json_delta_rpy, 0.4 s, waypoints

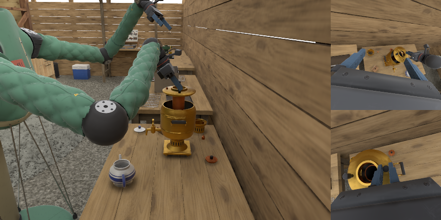R 821 -47 359, 58 -8 -81, -14 -99 0, 17. L 797 302 615, 58 -48 -65, -51 -85 18, 110. Base. Camera 626 -1047 628, 12 93 -35, 99 -13 1

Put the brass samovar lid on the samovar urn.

{"right": {"position": {"x": -1.3, "y": 0.9, "z": -18.1}, "rotation": {"roll": 0.2, "pitch": -0.1, "yaw": 0.0}, "grip": 0.00}, "left": {"position": {"x": -0.1, "y": -0.3, "z": 0.1}}}
